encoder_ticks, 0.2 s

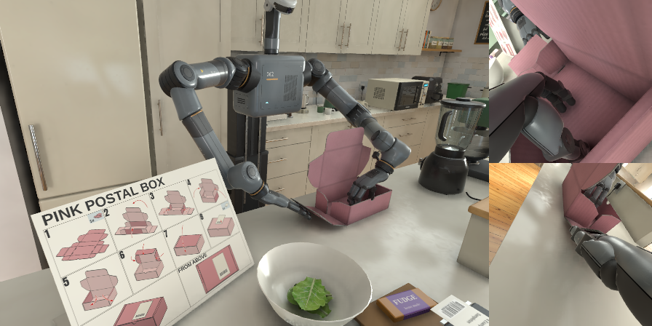R joints 59 83 -114 104 5 19 51, 436 -262 915, 2 9 -100, 41 91 9, 27, tips 58 103 74, 33 141 98, 6 152 102, -22 144 97. L joints 38 35 -46 86 85 -72 -67, 526 67 934, 1 -1 -100, 25 97 -1, 60, tips 17 -7 124, 27 -84 125, 6 -83 124, -16 -85 121. Torso joints 814. Base. Camera 1090 -870 1448, -76 55 -35, 57 82 2
2714,2993,755,3226,2103,2262,2623,27,58,103,74,33,141,98,6,152,102,-22,144,97,2479,2445,1523,3027,3010,1228,1291,60,17,-7,124,27,-84,125,6,-83,124,-16,-85,121,814,0,0,2048

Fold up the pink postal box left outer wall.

2682,2944,785,3135,2116,2382,2558,27,57,104,74,33,142,97,6,153,101,-22,144,97,2476,2438,1521,3007,3014,1233,1274,57,17,-10,124,27,-83,125,6,-83,125,-16,-85,121,813,0,0,2048
